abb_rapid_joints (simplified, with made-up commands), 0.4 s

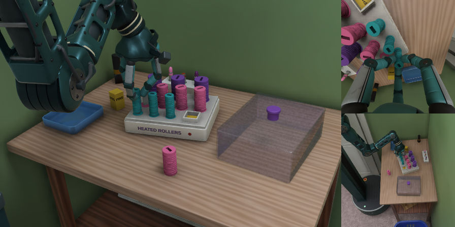R joints -13 9 108 -28 -95 -124, 450 48 902, -1 12 -99, -64 76 10, 16, tips 0 -15 152, 15 9 152, -15 9 152. Torso joints 752. Camera -260 -420 1309, 77 41 -49, 44 -89 -5
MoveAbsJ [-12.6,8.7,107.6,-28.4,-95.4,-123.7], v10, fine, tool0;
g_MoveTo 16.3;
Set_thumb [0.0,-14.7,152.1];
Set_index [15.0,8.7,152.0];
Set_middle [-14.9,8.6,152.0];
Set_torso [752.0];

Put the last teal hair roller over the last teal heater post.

MoveAbsJ [-12.6,8.3,106.6,-28.4,-94.2,-123.1], v20, fine, tool0;
g_MoveTo 1.3;
Set_thumb [0.0,-4.9,147.3];
Set_index [0.0,1.6,144.0];
Set_middle [-1.8,2.0,145.3];
